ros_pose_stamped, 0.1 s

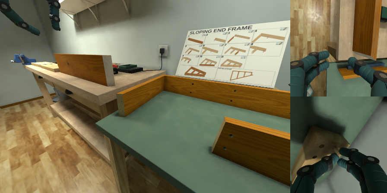R 569 -708 64, 32 -60 -73, 89 -8 45, 0, tips 0 -8 145, 12 9 147, -12 4 145. L 522 278 298, 36 1 -93, 78 -56 29, 36, tips 0 27 146, 12 -26 146, -12 -26 147. Base. Head 0 25. Camera 199 0 234, 91 0 -42, 0 -100 0
right_pose: {position: {x: 0.5687, y: -0.7078, z: 0.0643}, orientation: {x: 0.731, y: 0.576, z: -0.068, w: 0.360}}
right_gripper: {position: 0.0000}
right_thumb: {thumb_x: 0.0000, thumb_y: -0.0079, thumb_z: 0.1451}
right_index: {index_x: 0.0115, index_y: 0.0092, index_z: 0.1471}
right_middle: {middle_x: -0.0115, middle_y: 0.0042, middle_z: 0.1454}
left_pose: {position: {x: 0.5215, y: 0.2785, z: 0.2985}, orientation: {x: 0.868, y: 0.462, z: 0.164, w: 0.081}}
left_gripper: {position: 0.0362}
left_thumb: {thumb_x: 0.0000, thumb_y: 0.0272, thumb_z: 0.1456}
left_index: {index_x: 0.0115, index_y: -0.0260, index_z: 0.1464}
left_middle: {middle_x: -0.0115, middle_y: -0.0262, middle_z: 0.1465}
base: {forward: 0.0000, left: 0.0000, turn_left: 0.000}
head: {pan: 0.000, tilt: 0.435}

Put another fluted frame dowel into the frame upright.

right_pose: {position: {x: 0.5687, y: -0.7078, z: 0.0753}, orientation: {x: 0.731, y: 0.575, z: -0.068, w: 0.360}}
right_thumb: {thumb_x: 0.0000, thumb_y: -0.0067, thumb_z: 0.1448}
right_index: {index_x: 0.0115, index_y: 0.0034, index_z: 0.1451}
right_middle: {middle_x: -0.0115, middle_y: 0.0052, middle_z: 0.1454}
left_pose: {position: {x: 0.5214, y: 0.2786, z: 0.2983}, orientation: {x: 0.868, y: 0.462, z: 0.164, w: 0.081}}
left_gripper: {position: 0.0365}
left_thumb: {thumb_x: 0.0000, thumb_y: 0.0269, thumb_z: 0.1454}
left_index: {index_x: 0.0115, index_y: -0.0268, index_z: 0.1465}
left_middle: {middle_x: -0.0115, middle_y: -0.0267, middle_z: 0.1462}
base: {forward: 0.0000, left: 0.0002, turn_left: 0.000}
